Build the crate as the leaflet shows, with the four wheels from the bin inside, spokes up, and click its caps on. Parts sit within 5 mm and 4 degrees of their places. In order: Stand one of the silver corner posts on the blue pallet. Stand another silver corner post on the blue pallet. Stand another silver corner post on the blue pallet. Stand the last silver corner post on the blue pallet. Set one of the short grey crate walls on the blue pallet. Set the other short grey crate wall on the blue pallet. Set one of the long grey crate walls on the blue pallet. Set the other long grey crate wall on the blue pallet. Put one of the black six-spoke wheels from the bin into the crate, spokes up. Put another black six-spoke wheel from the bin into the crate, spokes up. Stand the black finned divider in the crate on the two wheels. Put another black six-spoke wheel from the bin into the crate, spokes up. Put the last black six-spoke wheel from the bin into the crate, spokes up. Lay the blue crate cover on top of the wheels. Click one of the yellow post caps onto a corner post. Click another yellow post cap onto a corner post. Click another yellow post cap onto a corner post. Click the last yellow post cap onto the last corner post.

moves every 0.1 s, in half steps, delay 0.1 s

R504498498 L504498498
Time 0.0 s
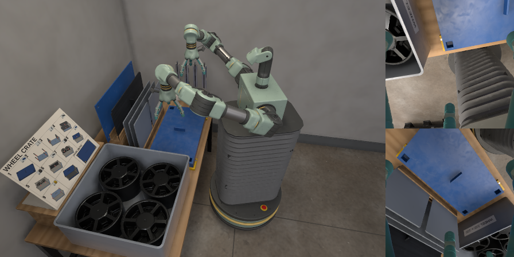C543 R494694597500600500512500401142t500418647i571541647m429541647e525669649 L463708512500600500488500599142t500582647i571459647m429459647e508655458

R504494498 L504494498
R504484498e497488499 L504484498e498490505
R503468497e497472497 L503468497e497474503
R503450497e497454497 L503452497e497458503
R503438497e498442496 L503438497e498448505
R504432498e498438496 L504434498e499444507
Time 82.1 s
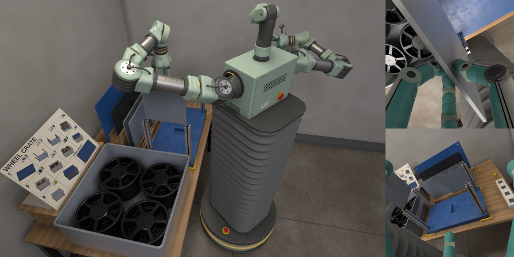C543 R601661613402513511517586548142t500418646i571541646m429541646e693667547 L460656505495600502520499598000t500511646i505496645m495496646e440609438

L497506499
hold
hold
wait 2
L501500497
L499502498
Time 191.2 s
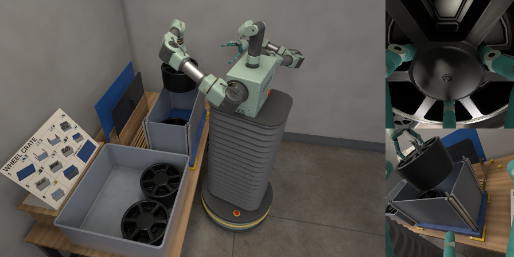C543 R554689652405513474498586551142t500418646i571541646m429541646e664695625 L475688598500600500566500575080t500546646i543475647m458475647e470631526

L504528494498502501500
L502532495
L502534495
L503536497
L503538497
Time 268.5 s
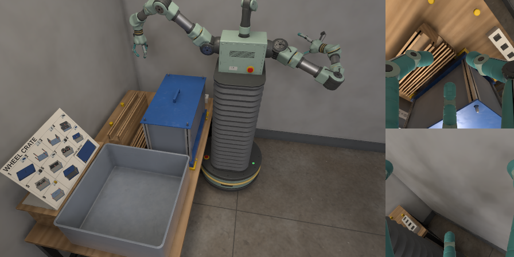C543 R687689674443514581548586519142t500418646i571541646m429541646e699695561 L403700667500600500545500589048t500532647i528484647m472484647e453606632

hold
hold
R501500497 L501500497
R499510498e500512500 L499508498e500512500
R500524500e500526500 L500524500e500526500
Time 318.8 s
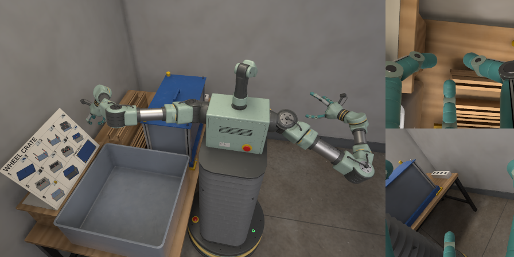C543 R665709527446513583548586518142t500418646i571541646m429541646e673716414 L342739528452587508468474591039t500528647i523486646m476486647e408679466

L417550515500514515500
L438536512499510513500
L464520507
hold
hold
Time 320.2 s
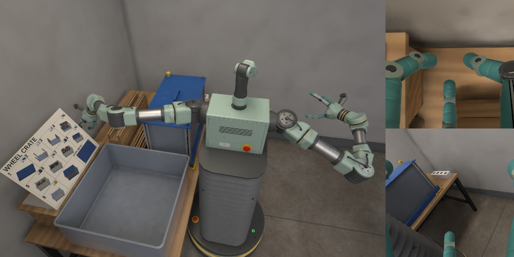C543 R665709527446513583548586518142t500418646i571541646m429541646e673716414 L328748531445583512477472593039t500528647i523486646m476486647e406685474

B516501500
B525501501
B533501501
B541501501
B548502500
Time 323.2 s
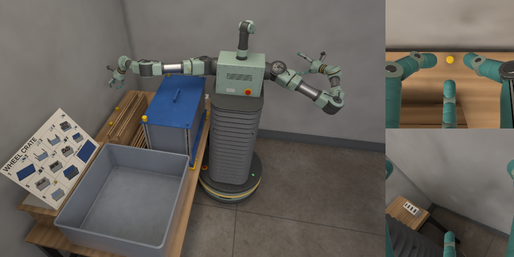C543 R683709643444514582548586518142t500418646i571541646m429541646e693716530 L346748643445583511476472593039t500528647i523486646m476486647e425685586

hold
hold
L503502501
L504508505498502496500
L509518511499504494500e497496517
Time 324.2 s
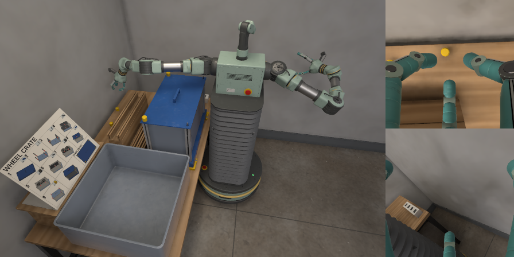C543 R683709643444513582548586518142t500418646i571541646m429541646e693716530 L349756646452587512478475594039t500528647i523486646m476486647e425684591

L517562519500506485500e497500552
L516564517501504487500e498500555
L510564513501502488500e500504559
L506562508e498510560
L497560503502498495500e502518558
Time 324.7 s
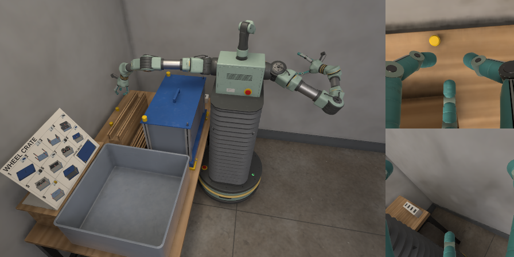C543 R683709643445513582548586518142t500418646i571541646m429541646e693716530 L352771650462592514479477595040t500528647i524486647m476486647e424684604

L491556500502496499500e502524554
L482552495502494504500e504530553
L477546493501494508500e504530549
L473540488503494512500e504532542
L469534485502494514500e504532538
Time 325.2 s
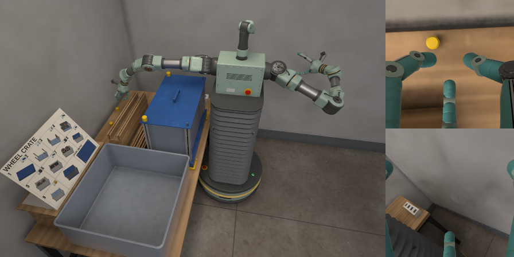C543 R683709643444514582548586518142t500418646i571541646m429541646e693716530 L349781650461591513477476594040t500528647i524486647m476486647e424689613

L468528483500494515500
L468524482500494515500
L468518483500496515500
L471514484500496515500
L476508486499498513500
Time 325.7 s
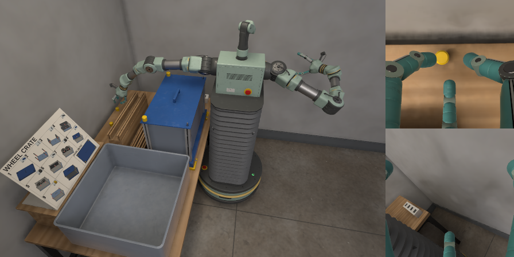C543 R683709643445514582548586518142t500418646i571541646m429541646e693716530 L342788646450586512476473593040t500528647i524486647m476486647e426697621

L482504488499498512500
L487502490
L491500495500498504500
hold
hold
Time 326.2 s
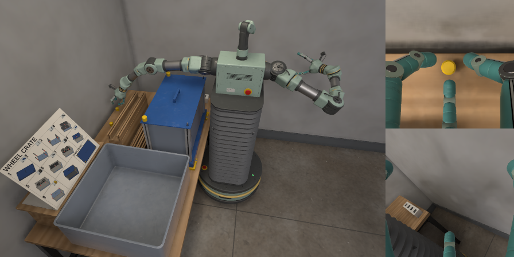C543 R683709643444514582548586518142t500418646i571541646m429541646e693716530 L339789645446583511476472593040t500528647i524486647m476486647e427700623

hold
L501496497
hold
hold
L502496495501502502500
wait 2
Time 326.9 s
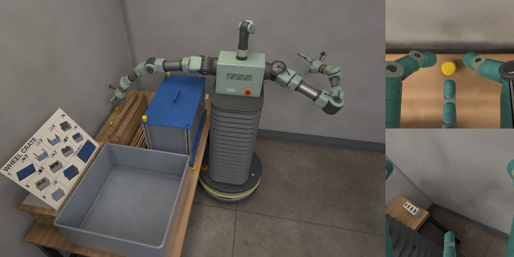C543 R683709643444514582548586518142t500418646i571541646m429541646e693716530 L339789645445583511477472593040t500528647i524486647m476486647e426699622

L504498498
hold
hold
hold
R501500497 L501498497
R501508497e500510500 L501506497e500512500
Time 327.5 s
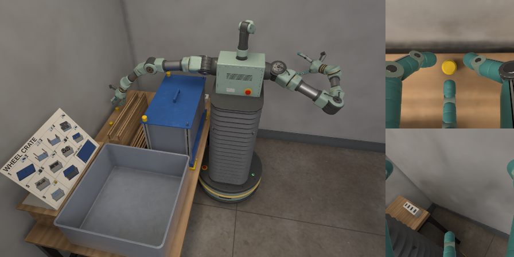C543 R683709643444514582548586518142t500418646i571541646m429541646e693716530 L339789644445583512477472593040t500528647i524486647m476486647e426698622

R501524497e500526500 L501524497e500528500
R501544497e500542500 L500542500e501548502
R502556499e500554500 L500556500e502562504
R502558499e500556500 L499556498e502564504
R502550499e500552500 L499550498e500554500
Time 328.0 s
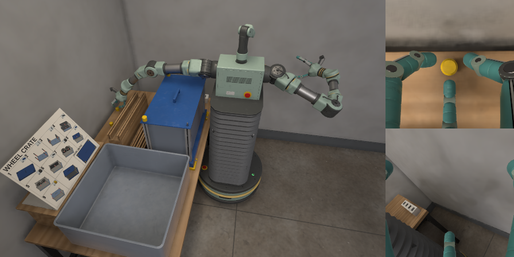C543 R683718643444513582548586518142t500418646i571541646m429541646e693724530 L339798644445583511477472593040t500528647i524486647m476486647e426707622

R501534497e503542501 L499532498e498536495
hold
hold
hold
hold
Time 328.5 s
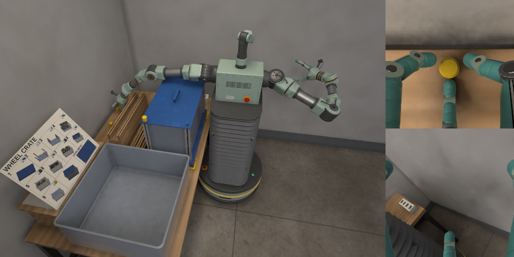C543 R683723643444514582548586518142t500418646i571541646m429541646e693729530 L339802644445583511477472593040t500528647i524486647m476486647e426712621

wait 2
L502504499t500495500i495502500m505503500
L502508499499498498500
L502508499t500495500i495503500m505503500
L502504499t500495500i496503500m504503500
Lt500496499i494503498m506504498
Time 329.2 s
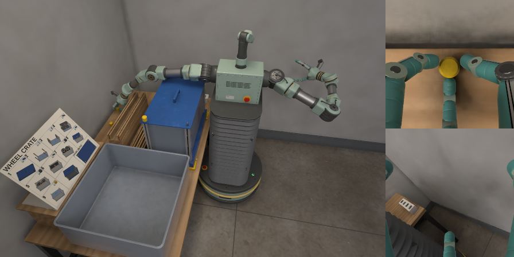C543 R683723643444514582548586518142t500418646i571541646m429541646e693729530 L339803644445583511476472593029t500523647i520489647m481489647e427714623

Lt500488495i484509492m516509492
Lt500482491i476514485m523513485
Lt500484492i478512487m521512487
Li480511488m519511488
Lt500490495i485507492m513507493
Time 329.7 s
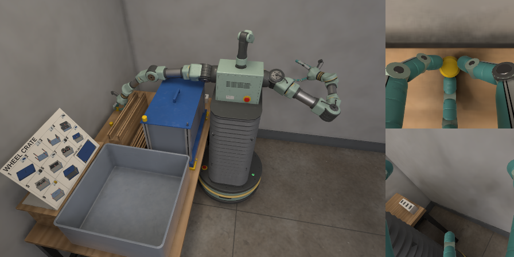C543 R683723643444513582548586518142t500418646i571541646m429541646e693729530 L339803644445583511476472593022t500520646i517491646m484491645e427714622

Lt500494498i490504496m507504497
Lt500498499i494501498m503501499
R499494498e500496500 L500496500t500497499e501498502
R499480498e500482500 L500484500i494502497e501484502
R499462498e501468502 L500464500i494503497e499466498
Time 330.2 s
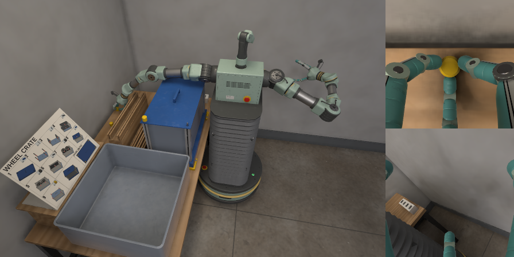C543 R683722643445513582548586518142t500418646i571541646m429541646e693728530 L339803644445583511476472593024t500521646i518490646m484491646e427713623

R502446499e503454501 L501446497m504502498e498446495
R502442499e501448502 L501438497e498440495
R503444497e500446500 L504440498e499442498
R501452497e497448499 L502450499e502454504
R501468497e497462499 L502466499i495503498e502470505
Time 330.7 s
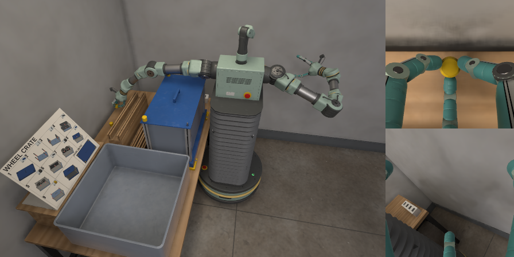C543 R683712643444514582548586518142t500418646i571541646m429541646e693718531 L339793644445583511476472593023t500520646i517490646m483491646e426702622

hold
hold
hold
hold
Lm505501499
hold
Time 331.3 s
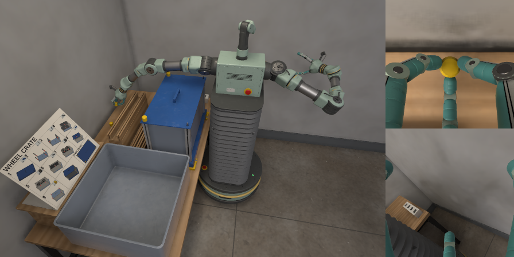C543 R683709643445513582548586518142t500418646i571541646m429541646e693716530 L339790645446583511476472593023t500520646i518490646m483491646e427700623

L501490497
L505474496m505501498
L506458495
L511438495
L515414495
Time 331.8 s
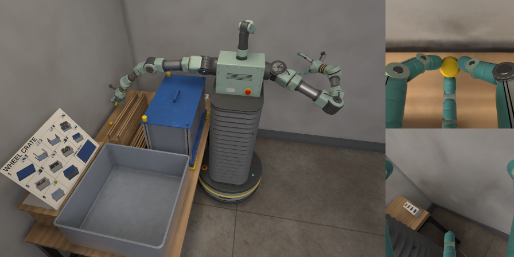C543 R683709643444514582548586518142t500418646i571541646m429541646e693716530 L340786644445583510476473593023t500520646i518490646m484490646e425694619

L518392496
L521372497m504502498
L525362498500502500500e513374459
L538358501500506500500
L553364507500512500500
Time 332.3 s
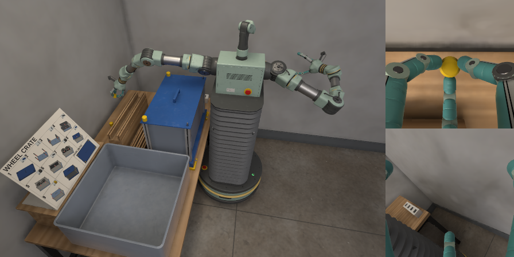C543 R683709643445514582548586518142t500418646i571541646m429541646e693716530 L344764643445583511476472593023t500520646i518490646m484491646e426670609

L577382516501520497500
L596400523501528497500
L614426530499538498500
L624446537499542498500
L632460540498546496500e547418488
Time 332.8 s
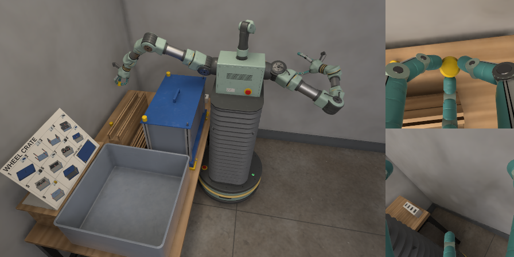C543 R683709643445513582548586518142t500418646i571541646m429541646e693716530 L361742648448583520493473596023t500520646i518490646m484491646e435645605

L635466543500548496500m504501498e545430482
L634468541500548496500e538446461
L634468541500548496500e533456457
L634468541500548496500e530462460
L634468541500548496500e532462475
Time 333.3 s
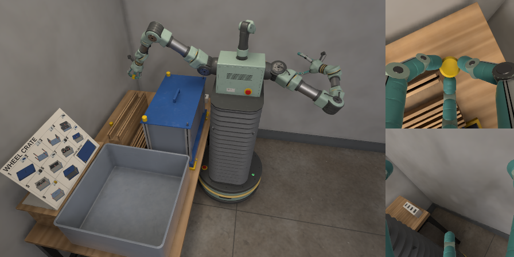C543 R683709643445514582548586518142t500418646i571541646m429541646e693716530 L386735657458584534521473594023t500520646i518490646m484491646e442634601

L633470543500548496500e533462485
L633470543500546496500e525472478
L632470542498546496500e514488463
L631470542499548498500e500508450
L631468542501548497500e496514456
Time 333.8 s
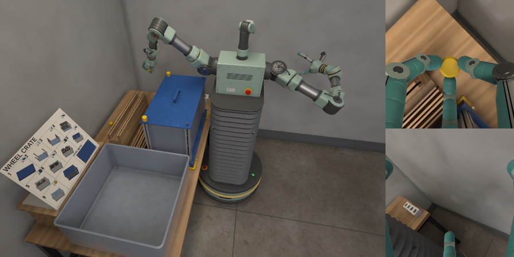C543 R683709643444513582548586518142t500418646i571541646m429541646e693716530 L417728667474585546553473580023t500520646i518490646m484491646e448628593

L631468542500548496500e490518467
L631468544500548496500e484522479
L631468544498548496500e475532487
L630466545499548498500e475530502
L629466543499546498500
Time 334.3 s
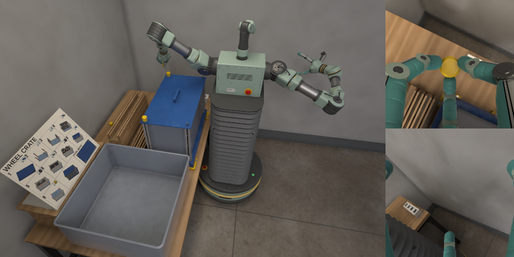C543 R683709643444513582548586518142t500418646i571541646m429541646e693716530 L445721677493586551577472558023t500520646i518490646m484491646e445632588

L629466543501546497500
L630466545500546496500
L630466545500548496500
L630466545500548496500
L630466545500548496500
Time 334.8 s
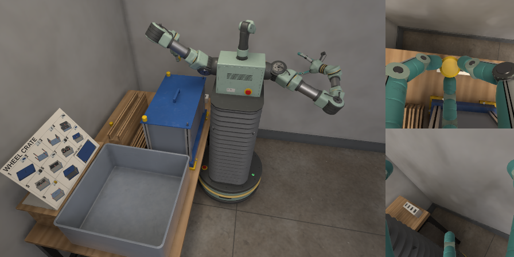C543 R683709643445513582548586518142t500418646i571541646m429541646e693716530 L472714686511586550591472529023t500520646i518490646m484491646e442634599

L630466545500548496500
L630466545500548496500e506504598
L630466545500546496500
L626468542500546496500
L619468541500542496500
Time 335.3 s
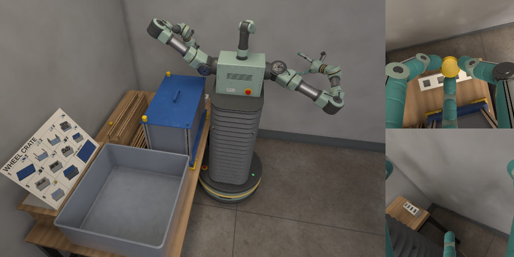C543 R683709643445514582548586518142t500418646i571541646m429541646e693716530 L500708696528586543595470498023t500520646i518490646m484490646e445634619

L598474533500536496500
L573478526501528497500
L543486514
L518492507
L504496500
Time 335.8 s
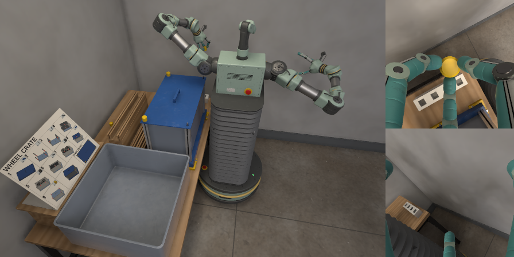C543 R684709643445513582548586518142t500418646i571541646m429541646e693716530 L517704701537586535592469478023t500520646i518490646m484490646e449633631

hold
hold
hold
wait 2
L495498498i494503498
Li494503497
